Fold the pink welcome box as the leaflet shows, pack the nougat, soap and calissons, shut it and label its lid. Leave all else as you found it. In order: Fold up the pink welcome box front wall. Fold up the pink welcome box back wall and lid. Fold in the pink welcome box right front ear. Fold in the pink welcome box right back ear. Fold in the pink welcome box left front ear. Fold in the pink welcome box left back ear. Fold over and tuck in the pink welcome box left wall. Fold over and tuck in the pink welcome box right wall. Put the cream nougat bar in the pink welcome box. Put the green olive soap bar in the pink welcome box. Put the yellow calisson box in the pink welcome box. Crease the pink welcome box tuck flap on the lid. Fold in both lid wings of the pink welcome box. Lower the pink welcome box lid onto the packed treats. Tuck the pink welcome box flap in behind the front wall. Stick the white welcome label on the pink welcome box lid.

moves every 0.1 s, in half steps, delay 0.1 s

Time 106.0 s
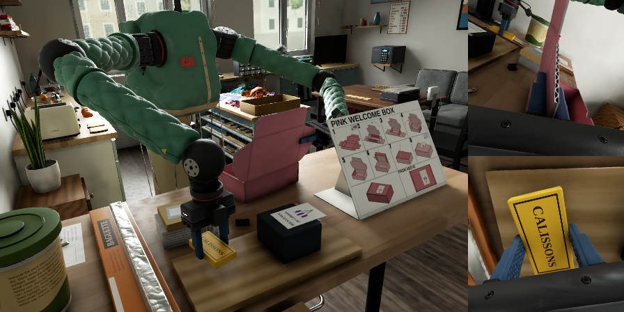C521 R483614405500600500578500562057e387511477 L551589514420500440442476578002e608565672

R501484503
hold
hold
R497480512
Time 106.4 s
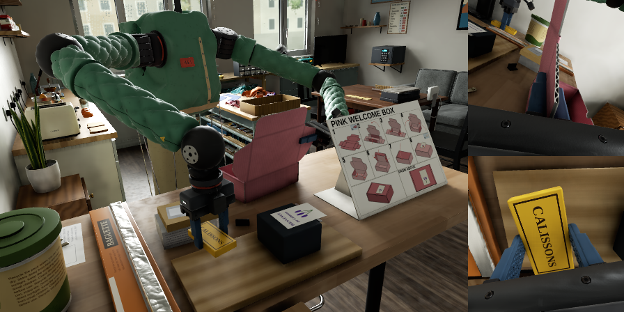C521 R483609405500600500578500562057e386509477 L551589514420500440442476578002e608565671

R494464526
R487456553
R481456585e463478507
R477464611500502500500e453476509
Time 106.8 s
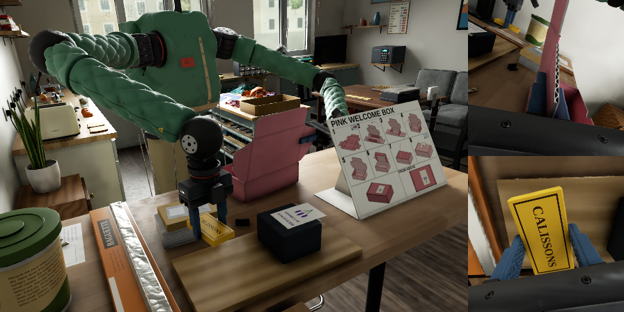C521 R482604411500600500578500562057e380506478 L551589514420500440442476578002e609565671

R474478628e451486510
R473488638500502500500e448496511
R474494634500504500500e457500511
R479496638e468502509
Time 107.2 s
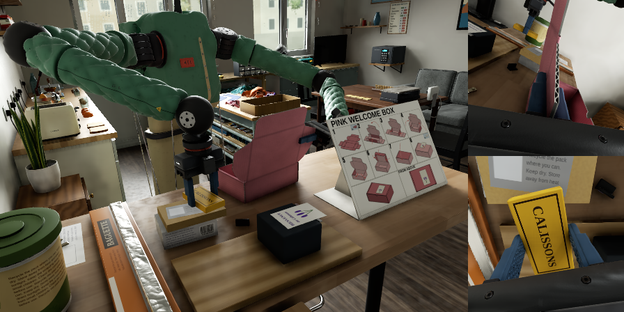C521 R476599437501600499579500562057e363501481 L551589514420500440442476578002e609565672

R487498639e478504506
R497500641e497504501
R512500636e515498495
R530500633502502501500e544494487
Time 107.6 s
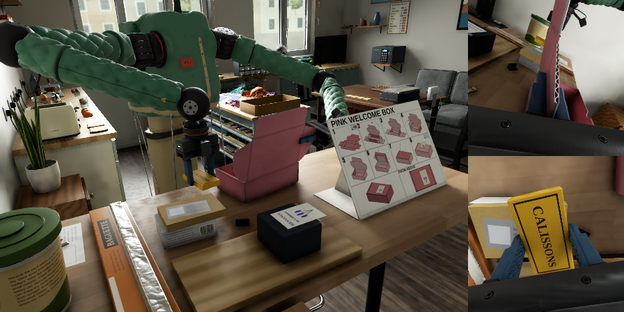C521 R473599466501600499580500560057e354500484 L551589514420501440442476578002e608565671

R552500622e571494479
R578504607e604492473
R597506591e630492472
R607506588e645498477
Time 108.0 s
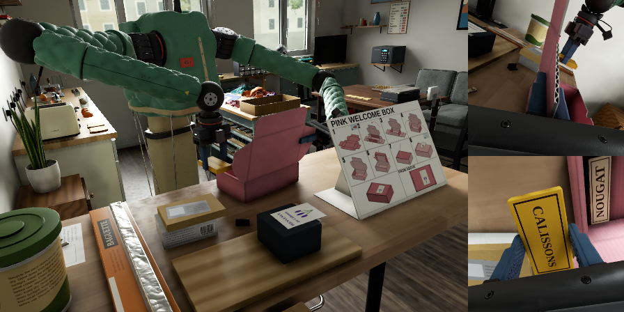C521 R483600492500600499580500560057e366498481 L551589514420501440442476578002e608565671

R606506584e640498483
R599514581e642510490
R586526571e629520496
R564546554e604532499
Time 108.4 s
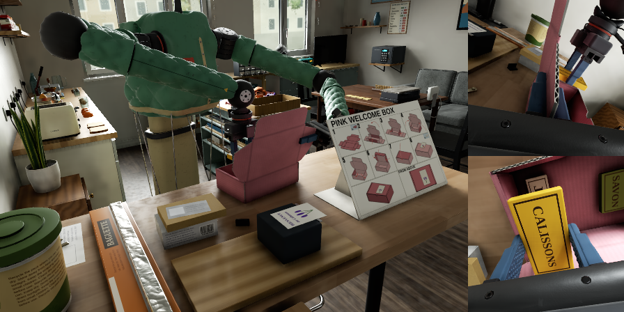C521 R506603510500600500580501560057e394497478 L551589514420500440442476578002e608565671

R538564535e577544501
R515576517e554550500
R502576505
R496568500
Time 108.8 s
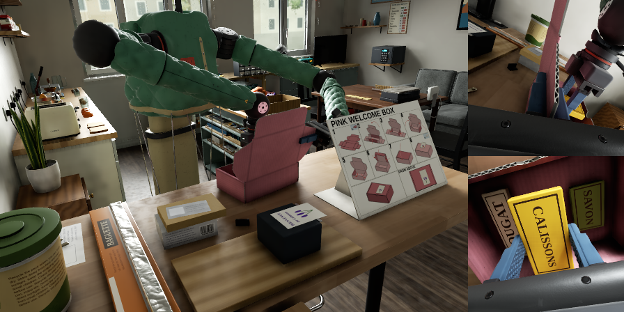C521 R516616518500600500580500560057e411503478 L551589514420500440442476578002e608565671

R497550501
R499532502
R499518502
hold
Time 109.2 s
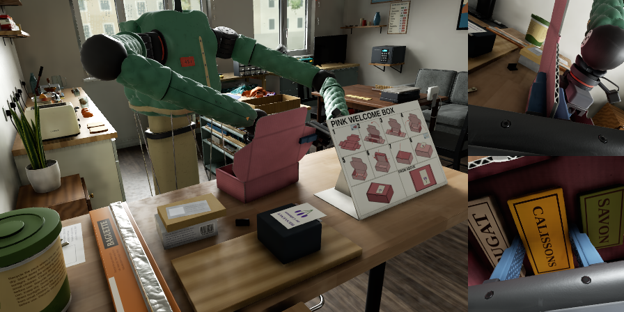C521 R516628518500600500580500560057e413511478 L551589514420500440442476578002e608565671

R497500501500500500503
R499496502
R499490502500500500507e513498501 Le495508485
R499472502e510486502
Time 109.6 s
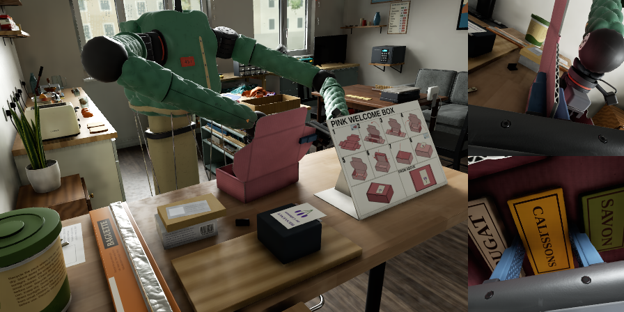C521 R516630518500600500580500560060e414512478 L551589514420500440442476578002e608565671

R497448501
R494414500
R489388496e471450501
R488378487e471444503
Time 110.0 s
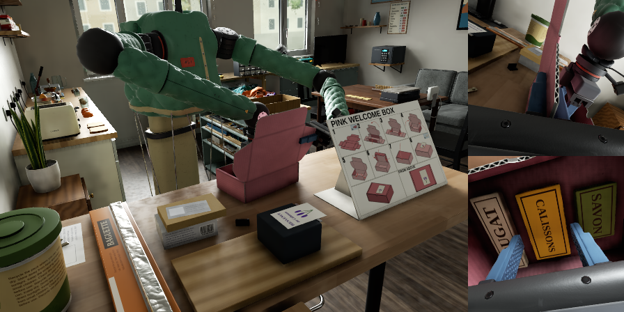C521 R516619518500600500580500560064e410506478 L551589514420500440442476578002e609565671

R489380480e468448504
R512376481e491448507
R537378483500500500460e520454510
R553372476499500502460e530452510
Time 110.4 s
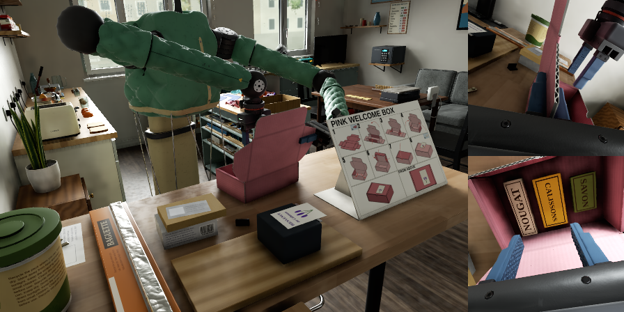C521 R515593514500600500580500560064e402492479 L551589514420500440442476578002e609565671

R551372464499500502460e530454512
R547372452500500500460e527454513
R544388444500500500470
R549420431
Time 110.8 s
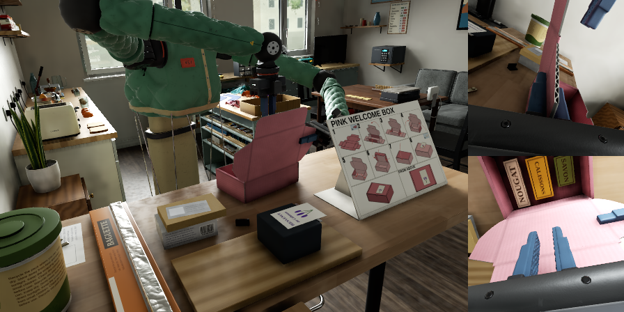C521 R526565506500600500580500560011e405480481 L551589514420500440442476578002e609565671

R553464428e555506503
R542514444e554520500
R525546465e545534496
R510554485e530536495
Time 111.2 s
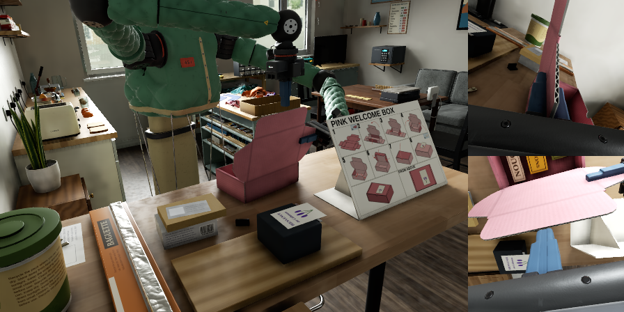C521 R538558491499600500580500560000e413480482 L551589514420500440442476578002e609565671

R501538498
R497520503
hold
R497498503
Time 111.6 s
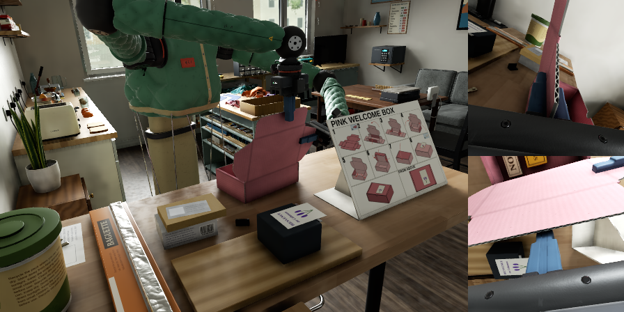C521 R539565489500600500580500560000e414482482 L551589514420501440442476578002e609565671

hold
hold
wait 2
R497498501
hold
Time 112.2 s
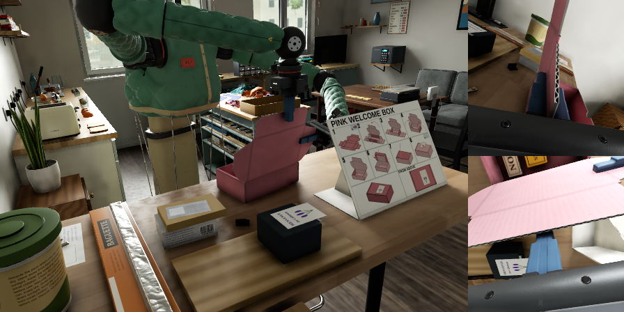C521 R539566489500600500580500560000e414483482 L551589514420501440442476578002e609565671

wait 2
R498496506
R494494510 L500496500
R485490520498500499500 L499496502496500499500
R476488533497500497500 L498496506493498497500
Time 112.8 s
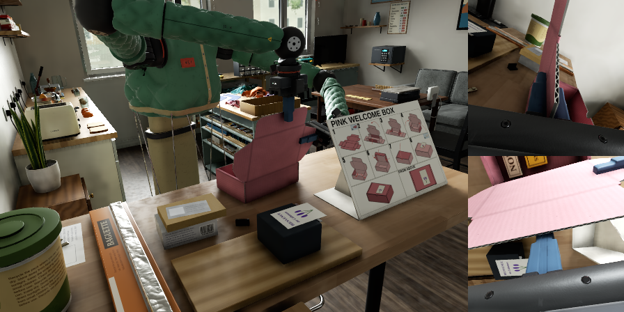C521 R538565490500600500580500560000e414483482 L551589514420501440442476578002e609565671

R465488550493500495500e483492500 L494494510490498494500
R455490564490500494500e476488501 L490494513486500492500
R450502570489500491500e474494500 L490494515483500489500
R450516570490500492500e479504498 L490496513483496489500
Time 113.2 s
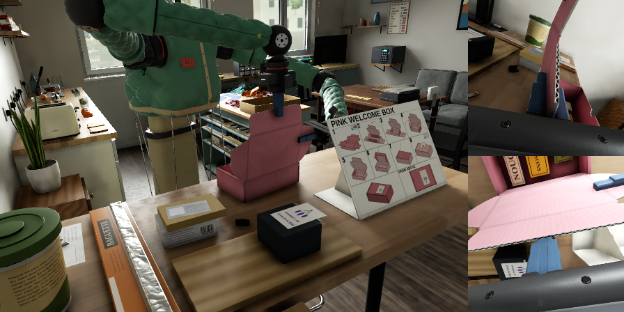C521 R531564499504600494580500560000e407479482 L549589516419501441442486580003e608566673

R455532564489498491500e486510497 L492496514482494491500
R460546557485498490500 L492496514482494491500
R466558547482500486500 L491498516481494488500
R473562534478500485500 L489498517479494487500
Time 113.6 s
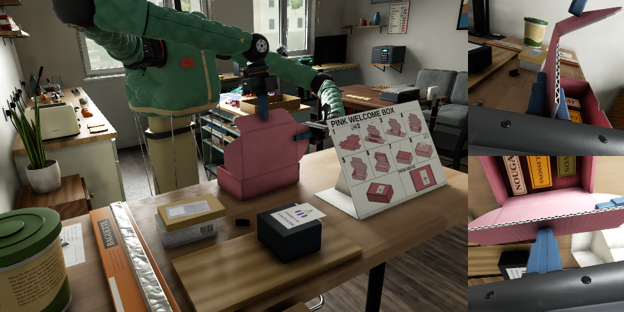C521 R521571514514597482580500560000e400480481 L546589520419500442442507581003e607570677

R480558524474500483500 L489500517478496485500
R484554517473500482500e524526494 L486502518478496485500
R492548510473500481500 L487502516480496485500
R496544505473500481500 L488502514484496487500
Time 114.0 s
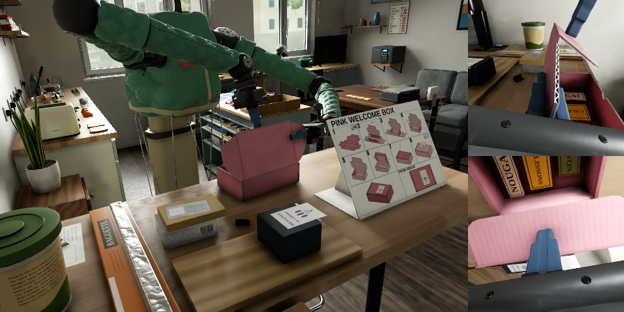C521 R517580518525590466580500560000e401483480 L544589523419500441443525578003e606574680

R500532500480500485500 L489502511487498490500
R501518498489500491500 L493500508490500494500
R501506496
L496498505497504501500
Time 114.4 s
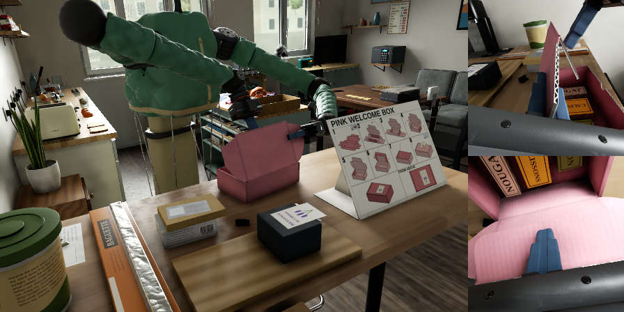C521 R517587519535581453580500560000e404489479 L543590525421501439443536574003e605576683

R496498499501504498500 L500496500502504505500
R493496501502506494500 L504494495509504510500
R486494503504510489500e486512498 L510494487519502518500
R473492502506514485510 L515492478527502524500e500486461
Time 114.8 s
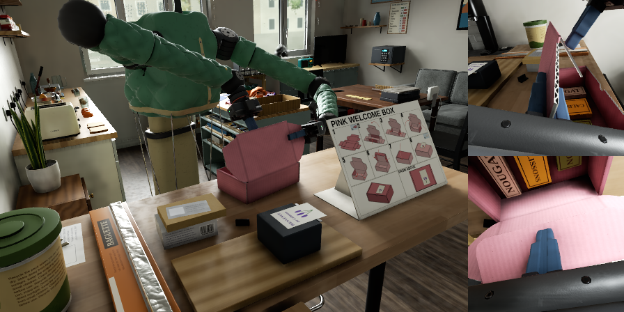C521 R516587519536581453581498559000e402490479 L543590524421501439443532576003e606575682

R454490492507514483509 L517492474529502525500e501482460
R435488478507516483518 L515494478526500521534e501488466
R418484467507518481500 L513496488517500516500e499494476
R415480459509518478540 L516496502510500508540e499500493
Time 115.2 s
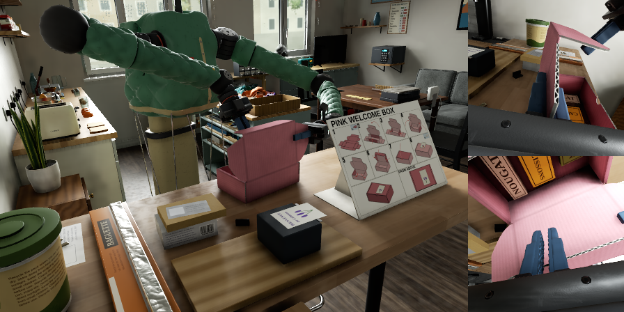C521 R507585517540578453586485549008e388494478 L547589519420501440440506580004e607570677

R423478452513520473538 L535492525503500503537e503498514
R432476444518522466540 L557494545500500500533e508492533
R446474437519524463540 L573492555499498493500e513478542
R454474427521526459533 L579492556497498480513e520460542
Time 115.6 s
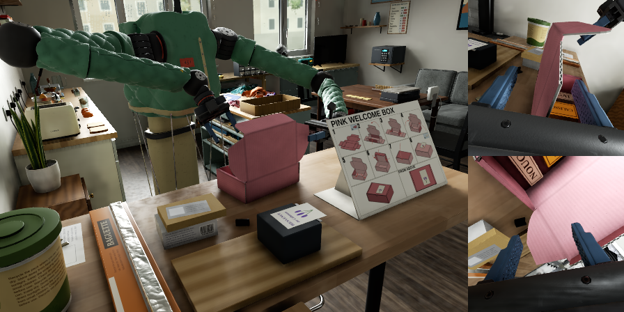C521 R491581506549574454587462533077e353502484 L555588524420501440440500580077e609568682

R481478423518524466500 L562488540496498457500e528430526
R509486419514520476500 L541484521496498436514
R532492427509512484500 L527482509495498427500
R541498435506508491500e543492479 L520484504494496429500e522400494
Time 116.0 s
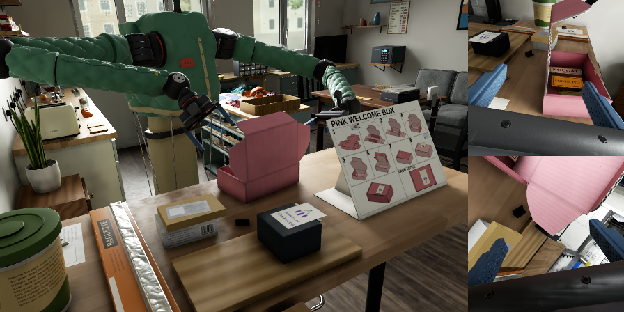C521 R486576489559567455578438511110e333508492 L568586532425523438442521579104e615552691

R546498445504506495500e556486473 L514484502495496433506e515414489
R546502460e559490472 L507484499495496438500e513410479
R542504470501502498500e558496474 L503484497496496440500e510398465
R536504476e552498478 L500484494497498443500
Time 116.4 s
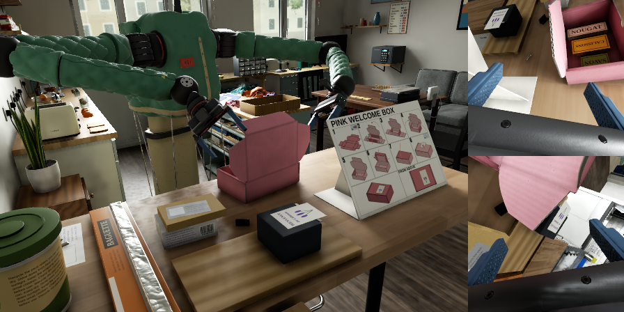C521 R496577476560566455576435505110e341507488 L571583531447554435458550576110e619530691

R525504486e542496482 L497488490496498445500
R518502492 L495490485496498447500
R514500493 L495488485497498449500
R508500497 L493492484498496447500
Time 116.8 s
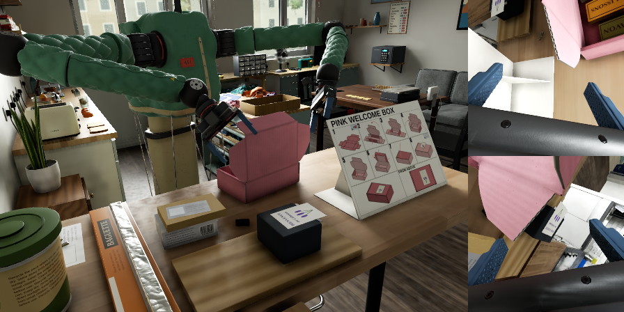C521 R502579471560566455575434504110e348506485 L571581529474569432481565574110e619506683

L492492482496496445500
L494490478495496444500
L489494470495496442500
R500496504 L482496460495496442500
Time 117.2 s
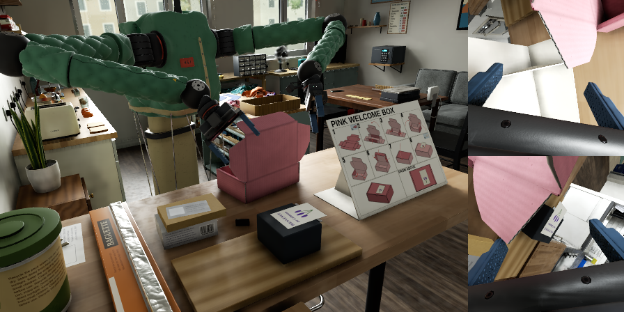C521 R503579470560566454575434504110e349506485 L569579524506572431507569572110e618502672

L485496472497498460500
L495496491
L502496505499500497500
L503496508
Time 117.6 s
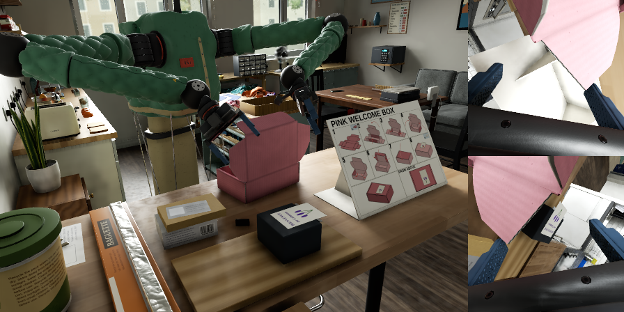C521 R503579470560566455575434504110e350506485 L567579517527566430526565571110e615502659

hold
hold
hold
hold
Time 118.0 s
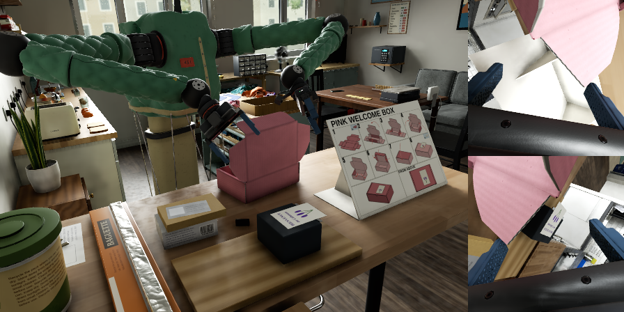C521 R504579471560566454575434504110e349506485 L567579518527565429526566571110e615502659

L497498501
L499498502
hold
hold
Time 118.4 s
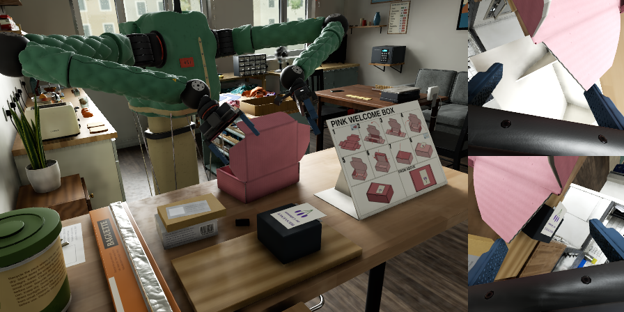C521 R503579470560566454575434504110e349506485 L566579517527566429526566571110e615502659

hold
R508496507 L494498500
R514496512 L487498495
R513498520 L482498497
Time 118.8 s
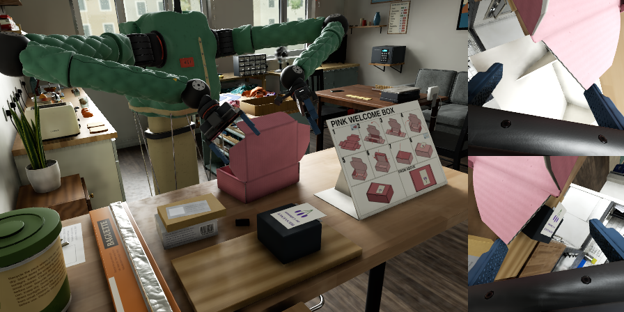C521 R504579471560566454575434504110e350506485 L566579517527566429526566571110e615502658

R508498527 L477498504
R500496532 L473496513
R495496539504500501500e513496494 L468496520503500503500e496498488
R497496544511500504500e519488495 L462496519506500511500e493492480
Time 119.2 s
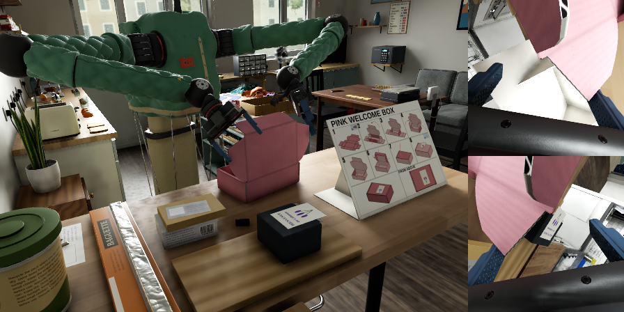C521 R505579475559566454576435505110e352507484 L563579517527566430526565571110e614503656

R506496543517498505500e529486492 L457496511510500517500
R514498540529500509500e537478489 L459498501516500524500
R516504535536500517500e548472487 L465504497525500529500
R518506529541500521500e557468486 L470508494532500532500
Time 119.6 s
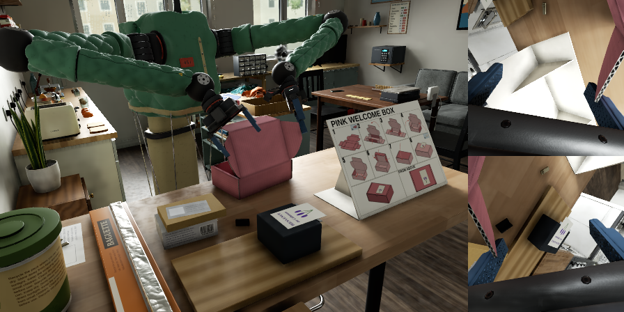C521 R505579483555575463580440499110e355503483 L555579520520575436521560577110e613498654

R517510528545500522500e557472486 L471510497535500536500
R511510526547500523500e555482488 L474510500536500538500
R505510526547498523487e556492488 L477510504536502538487
R503510525543498522500 L478508506533502535500
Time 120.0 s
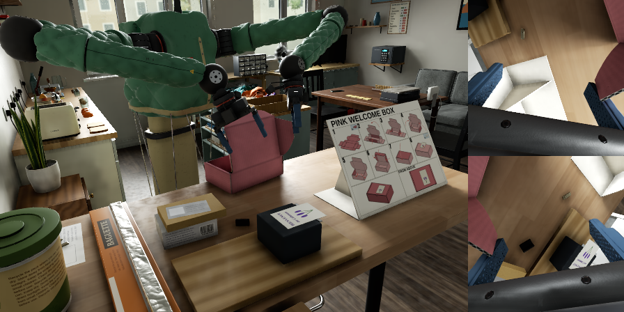C521 R508582487540591490589458483110e364497482 L550582519499591458509542590110e610494647

R504508521537498519478 L480508507529502529472
R501508518526498515500 L486508507521502522500
R496508516516500509486 L489508511514500514486
R490504515507498499500 L490506515500500506500
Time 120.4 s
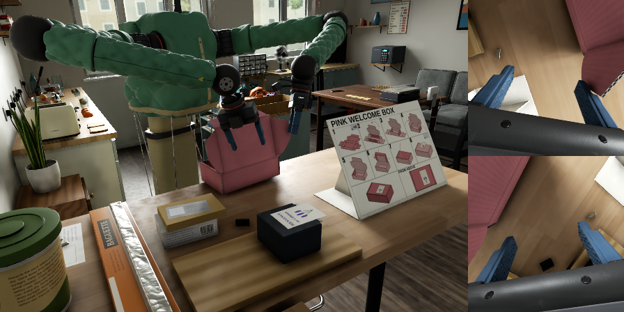C521 R508585491526595516594478476082e371497480 L546585519477595479504523597082e609500643

R484504517500496489491 L487504521488502504492
R480506524496496479500 L484504528480506503500
R479506530493494474500 L483506532473508502500
R482508529493490474500 L482510529471508503500
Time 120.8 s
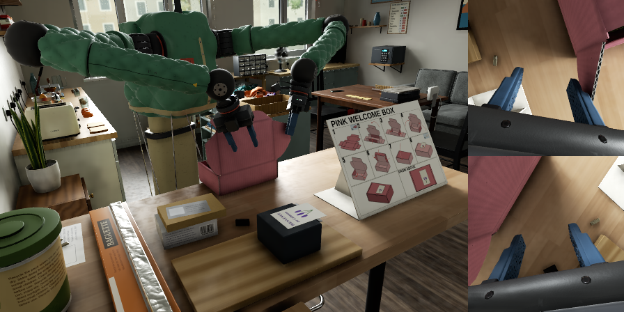C521 R505587495533593518593471477059e365501481 L543587523473593473505529596060e612503648

R484512528493488474500e458526509 L482514527471510503500
R484518528492488473500e461526510 L482518527472512500500
R484518528492488473500 L481518525472512500500
R483518526491488475500 L481520525475512498500
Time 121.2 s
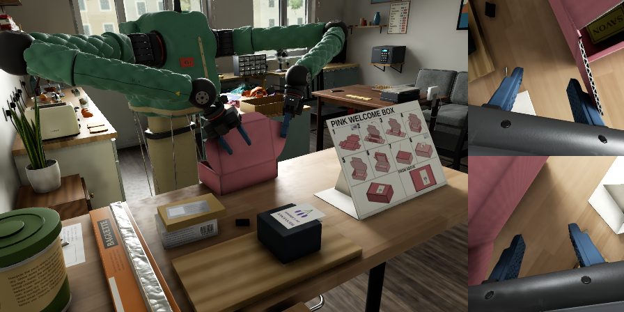C521 R501590501550585517587452487059e353506484 L539590529470585456512549586060e616510659

R484528524489486474500 L484520524473514498500
R489536522488486471500 L485524520474514496500e505536526
R494544519487484469500 L489526517476514495500
R495538517486484471500 L487528516477514493500
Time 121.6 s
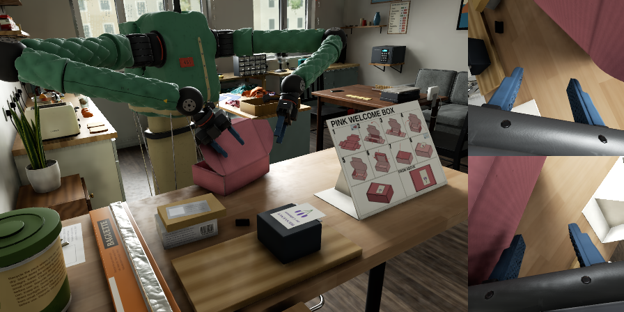C521 R497593506561578516579439499059e344511487 L535595534467575443521565573060e618518667

R495532517484484474500 L489526517475514492500
R494522519487488480500 L491518518479512494500
R495514517489492485500 L491512516485508494500
R497508512
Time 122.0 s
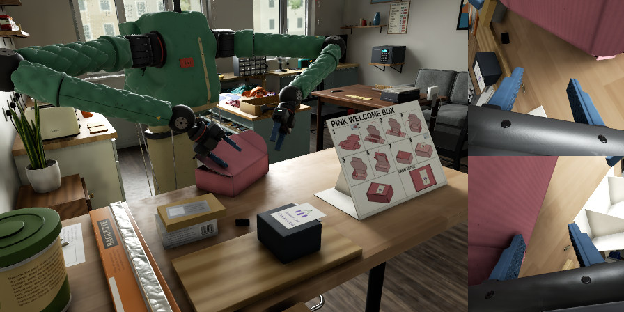C521 R495600508572568516566427514059e338517489 L533601536464567435532574559060e618527674

R500504506499498497500 L499500504
hold
hold
hold
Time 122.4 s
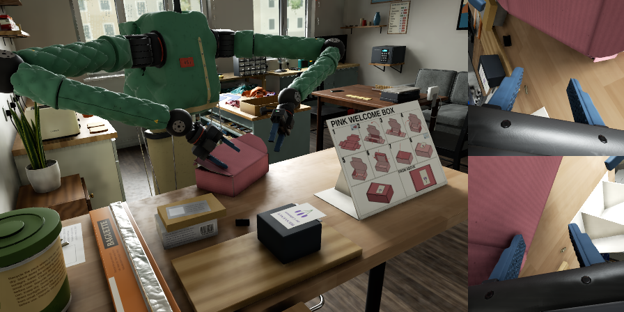C521 R495601509574565516563424518059e337518490 L532602537464565433534576556060e618529675

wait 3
L500498504
hold
L500498504
hold
hold
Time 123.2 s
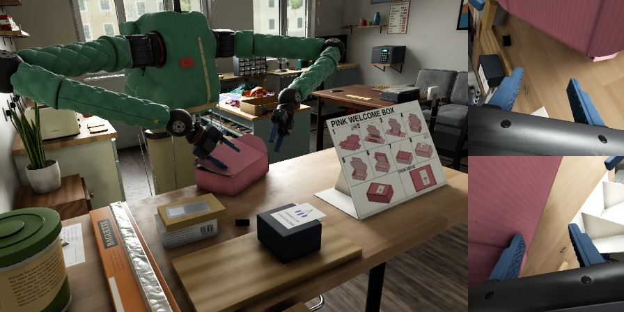C521 R495601509574565516563424517059e337518490 L533602537464565433534576556060e618529675

hold
L509494516
L520488532
R503498503 L535482553499500504500e510466551
R503496503 L544480567499500508500e508458566
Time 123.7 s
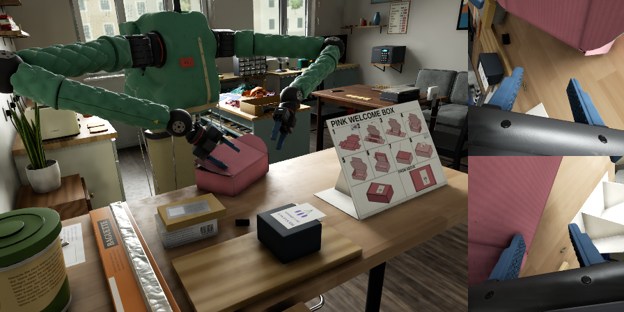C521 R495602509574565516563424517059e337518490 L535601541464565433534576556060e619528679

R504494501 L536482566498498516500e505466567
R506494500 L522484558497494525500e503472557
R506496500 L513488553497494529500e501476550
R507496499 L510486549497494529500e499490551
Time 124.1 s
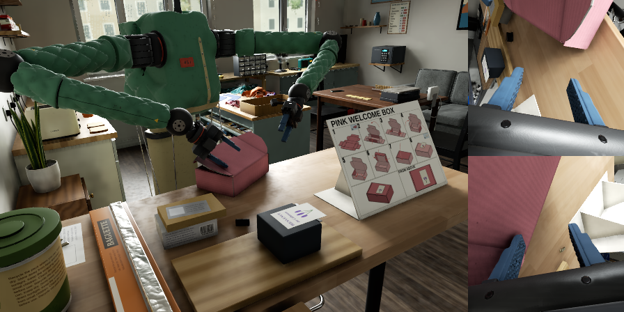C521 R495601509574565516563424518059e337518490 L542597555457558431521581555060e620521696

R507496499 L501488539497494529500e496526552
R507496499 L493492534497494529500
R508494497 L488494530495494528500
R505496498 L489496528495494528500e484586556
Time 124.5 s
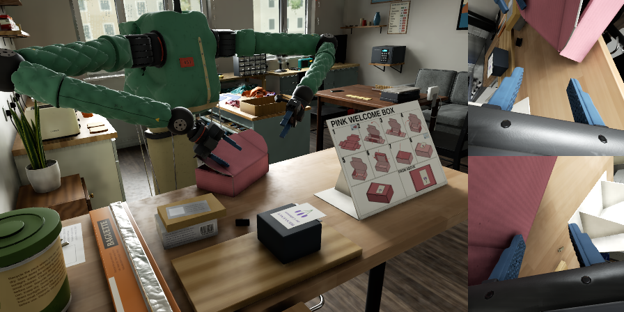C521 R497600508574565516563424517059e338517489 L543595563449546427500585553060e619524710

R505494498 L488494530497494529500
R505494498 L488490530497494529500e475586557
R505494498 L486492529495494528500e472584553
R508492497 L480494524495494528500e472580543
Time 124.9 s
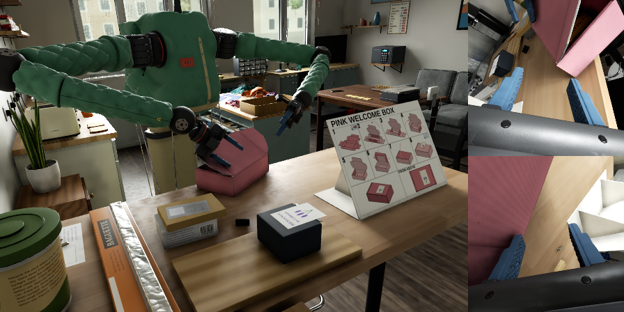C521 R498599507574566516563425517059e339517489 L541594568444532423480584550060e615540723

R509490495 L475498518496494526500
R509492493e521492491 L474500516497496525500
R509492493e522492489 L472500517496496526500e480548511
R509490493e519494490 L474498517496494526500e463578528
